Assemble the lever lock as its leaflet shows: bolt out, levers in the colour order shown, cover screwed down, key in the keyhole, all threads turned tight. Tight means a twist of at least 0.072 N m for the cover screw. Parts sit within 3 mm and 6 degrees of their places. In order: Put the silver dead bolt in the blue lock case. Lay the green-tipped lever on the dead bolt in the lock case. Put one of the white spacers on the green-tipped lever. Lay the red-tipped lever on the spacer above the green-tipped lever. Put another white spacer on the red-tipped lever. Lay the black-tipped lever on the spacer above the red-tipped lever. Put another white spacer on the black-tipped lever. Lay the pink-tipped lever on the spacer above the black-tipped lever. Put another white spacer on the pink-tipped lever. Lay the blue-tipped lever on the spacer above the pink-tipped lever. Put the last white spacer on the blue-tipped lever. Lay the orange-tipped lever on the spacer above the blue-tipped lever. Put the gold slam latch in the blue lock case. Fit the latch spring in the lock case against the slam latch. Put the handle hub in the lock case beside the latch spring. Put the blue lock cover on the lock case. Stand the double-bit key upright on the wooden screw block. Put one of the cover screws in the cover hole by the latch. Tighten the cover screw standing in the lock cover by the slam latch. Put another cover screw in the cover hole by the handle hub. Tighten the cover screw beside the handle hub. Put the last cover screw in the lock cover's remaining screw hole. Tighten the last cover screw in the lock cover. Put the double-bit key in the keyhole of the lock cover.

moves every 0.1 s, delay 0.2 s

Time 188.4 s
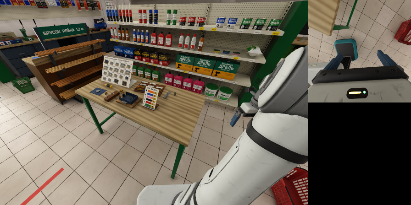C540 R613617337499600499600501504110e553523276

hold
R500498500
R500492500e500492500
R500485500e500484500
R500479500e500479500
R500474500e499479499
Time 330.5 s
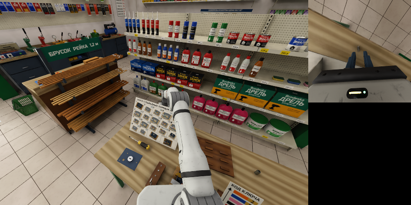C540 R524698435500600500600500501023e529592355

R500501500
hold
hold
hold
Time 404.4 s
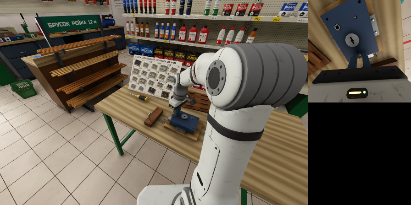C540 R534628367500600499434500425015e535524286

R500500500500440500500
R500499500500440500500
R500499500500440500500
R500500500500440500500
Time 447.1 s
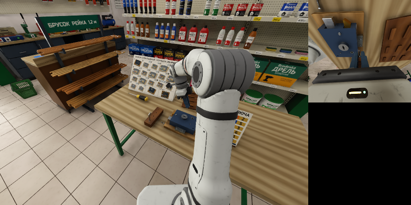C540 R553618372540588473547505588008e534530302

R518501478495501487500
R514507483498500495500
R508512490
R502515497
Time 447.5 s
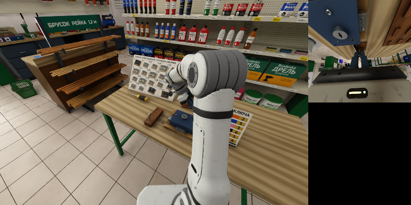C540 R562616363562569463550501586008e532531303

R500514500
R500511500
R500506500
R500504500
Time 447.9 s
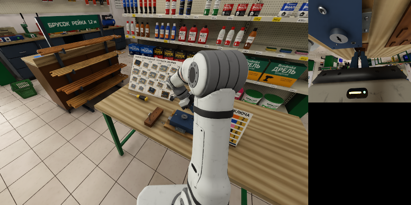C540 R564622360563569463550501586008e533531304

hold
R500501500
hold
hold
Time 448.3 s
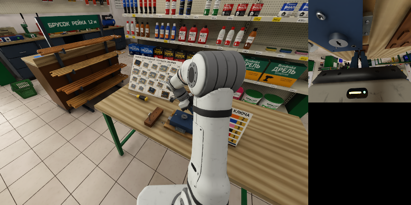C540 R564624360562569463550501586008e532532305

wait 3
R500500499500501500500
R500501499
R500503499
R500504499
R500504500
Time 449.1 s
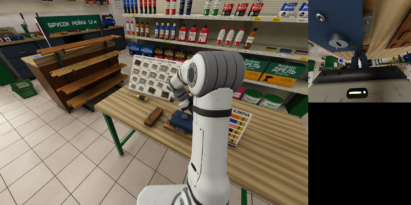C540 R564624360562569463551501586008e532532305

R500504500
hold
R500501500
hold
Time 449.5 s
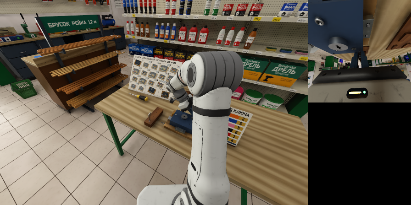C540 R564626360562569462551501586008e532532306

hold
hold
R500500499500500500510
R500500499500500500507
R500500500
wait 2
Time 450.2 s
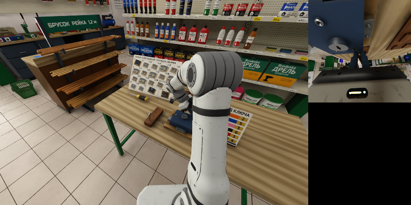C540 R564626360562569462551501586016e532532306

hold
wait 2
R500491500
R500482500
R500477499499500501500
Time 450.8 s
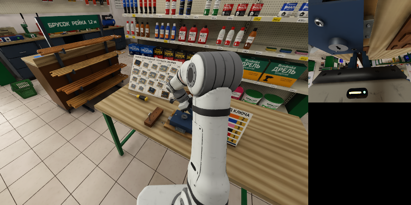C540 R564626360562569462551501586015e532532306

R500477500499498503500
R501485500497492508500
R501493499494486514500
R501497499493483517500
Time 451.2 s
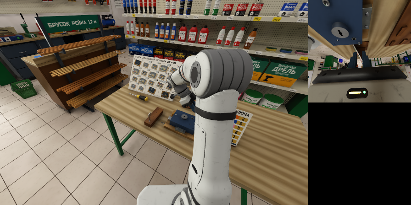C540 R564617360561571463549504587015e533530302

R500498500494483517500
R500499500494482517500
R501499500495481516500
R501498500496480516500
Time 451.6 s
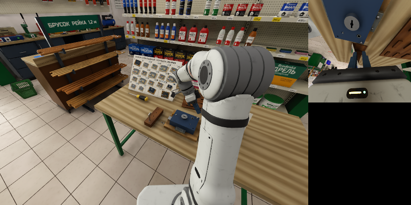C540 R564616360550581470523522595015e535527295

R500498500497480515500
R500499500497480515500
R499499500498479515500
R500498500499479514500
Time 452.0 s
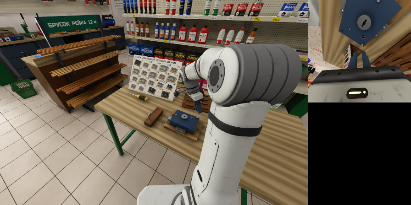C540 R564615360538590477488529595015e537525289

R499498500500479513500
R499499501501478513500
R499498501501478513500
R499498500502478512500
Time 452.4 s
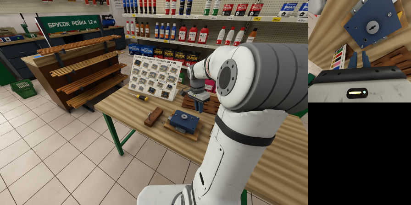C540 R563615360523596486454524585015e539523283

R499499501503477511500
R499499500504477511500
R500499501504479510500
R502500499503485507500
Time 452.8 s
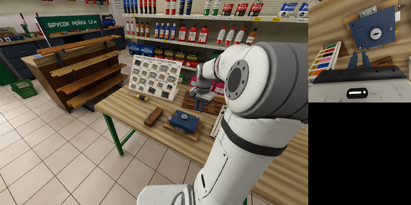C540 R563614361509599495425510565015e540522279

R504503498502491504500
R503509498
R501513499500499500500
R500512500
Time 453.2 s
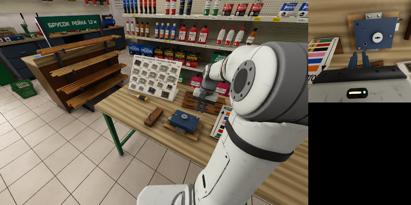C540 R564615360500600500413500549015e541522277

R500508500
R500505500
R500503500
hold
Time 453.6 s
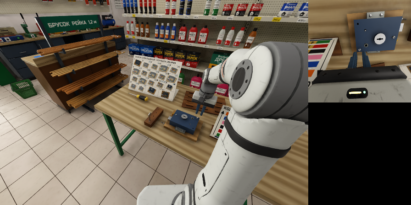C540 R564620360500600500413500549015e541522278

hold
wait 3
R500509499
R499517499500499501500
R500518500
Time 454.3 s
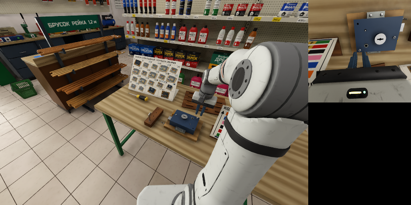C540 R564620360500600500413500549015e542522279

R500513500
R500507500
hold
hold
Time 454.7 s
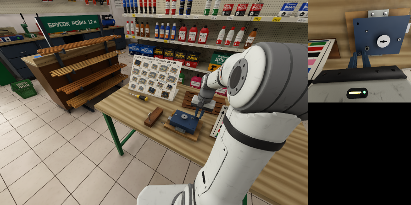C540 R564627360499600500412500548015e542523282

R500500500499500500485
hold
hold
hold
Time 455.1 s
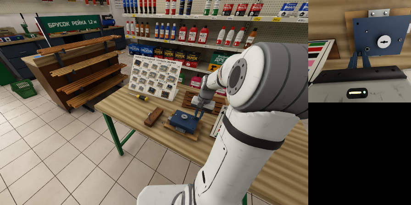C540 R564628360499600499412500548015e543523282

hold
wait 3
R500500500
R500501500501505500500
R500501500500526500500
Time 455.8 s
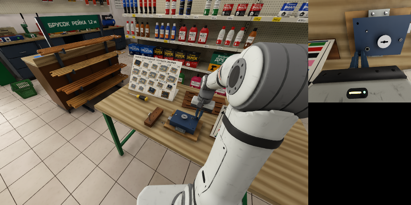C540 R564628360499600499412500548008e543523282

R500501500500547500500
R500501500500557500500
R500501500500560500500
R500501500500560500500
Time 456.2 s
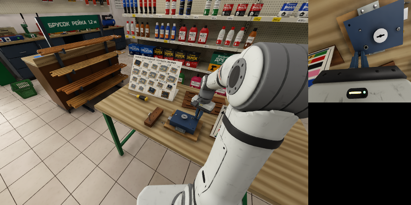C540 R564628360499600499435500576008e543523282

R500501500500560500500
R500501500500560500500
R500501500500560500500
R500501500500559500500
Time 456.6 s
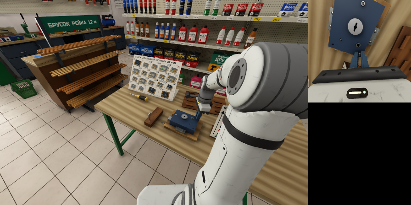C540 R564628360500600500519501598008e543523282

R500501500500559500500
R500501500500560500500
R500501500500560500500
R500501500500560500500
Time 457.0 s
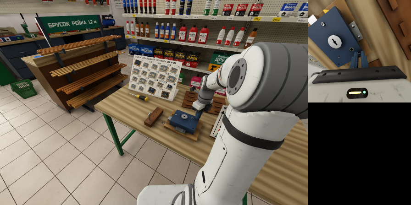C540 R564628360500600500588500548008e543523282

R500501500500560500500
R500501500500560500500
R500501500500560500500
R500501500500560500500
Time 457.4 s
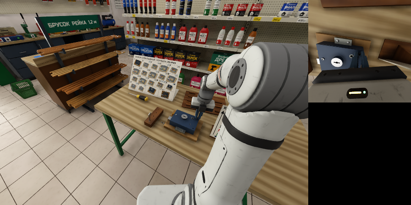C540 R564628360500600499592500461008e543523282

R500501500500559500500
R500501500500559500500
R500501500501560500500
R500501500501560500500
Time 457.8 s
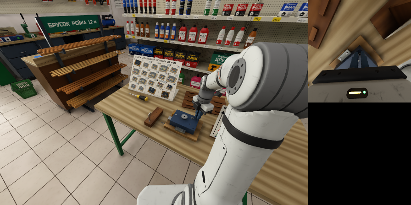C540 R564628360500600499528499404008e543523282

R500501500500560500500
R500501500500560500500
R500501500500560500500
R500501500500560500500
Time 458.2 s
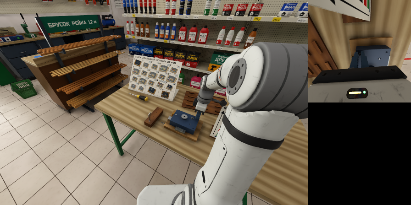C540 R564628360500600499442499418008e543523282

R500501500500556500500
R500501500500535500500
hold
R500500500500502500500
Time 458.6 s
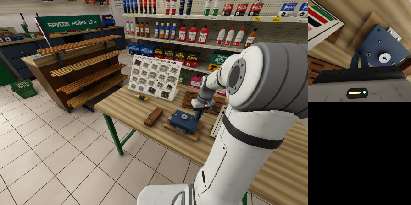C540 R564628360500600499400500492008e543523282

hold
hold
R500500500500498500510
R500500500500494500508
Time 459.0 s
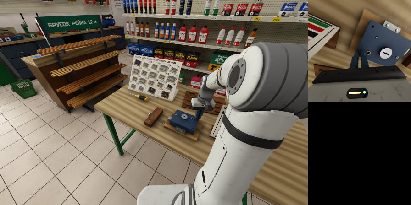C540 R564628360500600499400500503008e543523282

R500500500500475500500
R500501500500454500500
R500500500500443500500
R500500500500441500500
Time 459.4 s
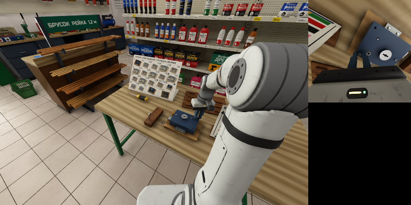C540 R564628360500600499401500487016e543523282

R500500500500441500500
R500500500500440500500
R500499500500440500500
R500499499500440500500
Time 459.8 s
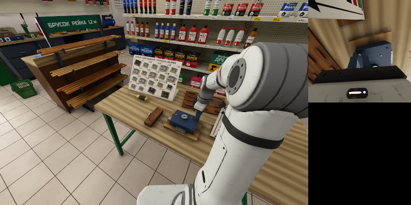C540 R564628360500600499446499416016e543523282

R500500499500440500500
R500500500499440500500
R500500500499440500500
R500500500500440500500
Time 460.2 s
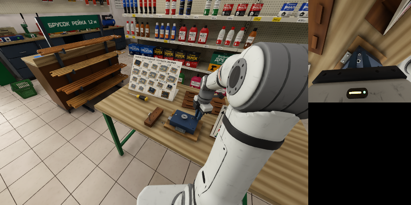C540 R564628360500600500532500405016e542523282

R500500500500441500500
R500500500500441500500
R500500500500440500500
R500500500500440500500
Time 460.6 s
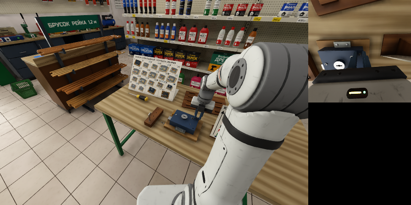C540 R564628360500600499594500465016e543523282

R500500500500440500500
R500500500500440500500
R500500500500440500500
R500500500500440500500
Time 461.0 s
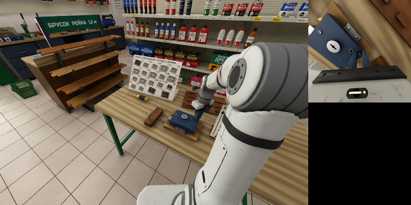C540 R564628360500600499586501551016e543523282

R500500500500441500500
R500499500500441499500
R500499500500440499500
R500500500500440500500
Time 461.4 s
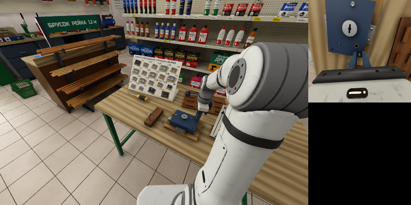C540 R564628360499600499514501599016e543523282

R500500500500440500500
R500500500500445500485
R500500500500466500500
R500500500500493500500
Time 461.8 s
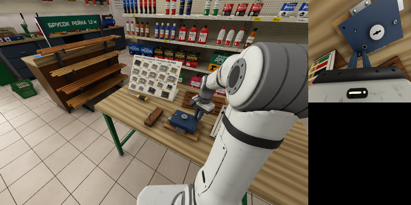C540 R564628360500600499432501573016e543523282

R500500500500523500500
R500500500500546500500
R500500500500556500500
R500500500500559500500
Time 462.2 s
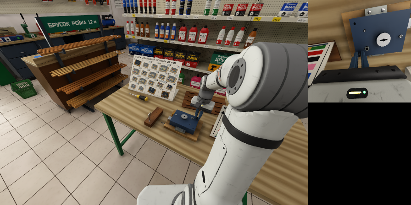C540 R564628360500600499422501562008e542523282

R500500500501560500500
R500500500501560500500
R500500500500560500500
R500500500500560500500
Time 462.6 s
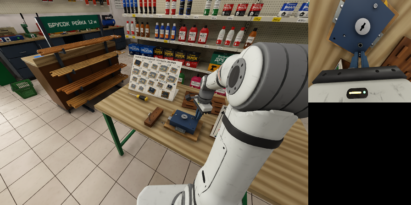C540 R564628360500600499496501600008e543523282

R500500500500560500500
R500500500500560500500
R500500500500559500500
R500500500500559500500
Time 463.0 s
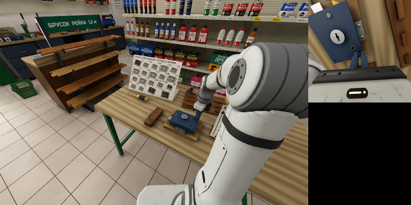C540 R564628360500600499576501565008e543523282

R500500500500560500500
R500500500500560500500
R500500500501560500500
R500500500501560500500
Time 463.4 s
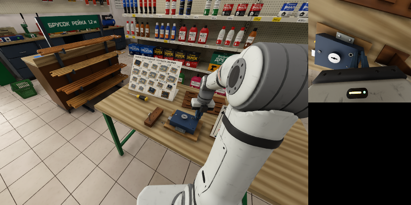C540 R564628360500600499598500482008e543523282

R500500500500560500500
R500500500500560500500
R500500500500560500500
R500500500500560500500
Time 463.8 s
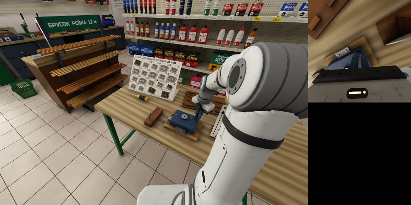C540 R564628360500600499548499412008e543523282

R500500500500559500500
R500500500500559500500
R500500500500560500500
R500500500500560500500
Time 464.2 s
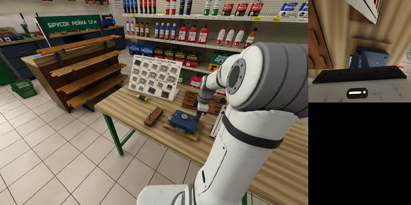C540 R564628360500600499462499407008e543523283

R500500500500560500500
R500500500500556500500
R500500500500535500500
R500500500500513500500
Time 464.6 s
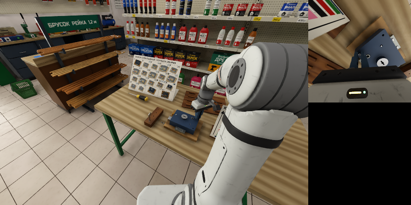C540 R564629360499600499404499472008e543523283

hold
hold
R500500500500498500510
R500500500500494500507
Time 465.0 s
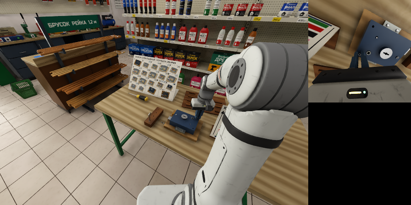C540 R564629360499600499400499503008e543523283

R500500500500475500500
R500500500500454500500
R500499500500444500500
R500499500500441500500
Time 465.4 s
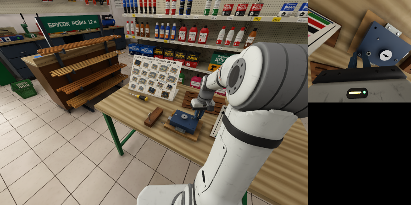C540 R564629360499600499401499486015e543523283

R500500500500440500500
R500500500500440500500
R500500500500440500500
R500500499500440500500
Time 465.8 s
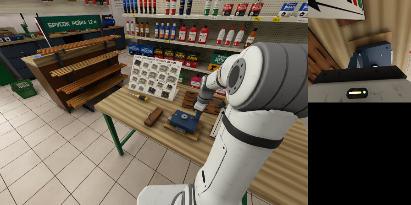C540 R564628360500600499446499416015e543523283

R500500499500440500500
R500500500500441500500
R500500500500441500500
R500500500499440500500
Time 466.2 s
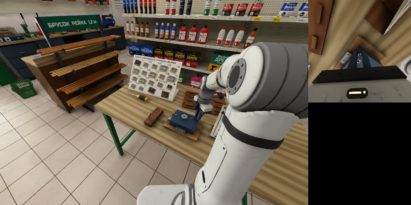C540 R564629360500600499532499405015e543523282

R500500500499440500500
R500500500500440500500
R500499500500440500500
R500499500500440500500
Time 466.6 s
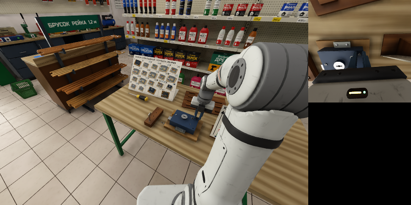C540 R564629360500600499594500465015e543523283

R500500500500440500500
R500500500500440500500
R500500500500441500500
R500500500500441500500
